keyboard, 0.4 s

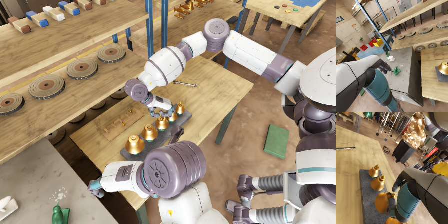R -8 849 666, 0 100 -2, 100 0 9, 11, tips 24 36 133, 26 81 135, 8 54 93. L -91 556 187, 0 100 1, 99 0 -10, 119, tips 21 14 152, 30 -130 154, 6 -130 154. Base. Camera 992, 2 77 64, 100 -3 0

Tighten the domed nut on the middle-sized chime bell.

R> d1 w2 q46
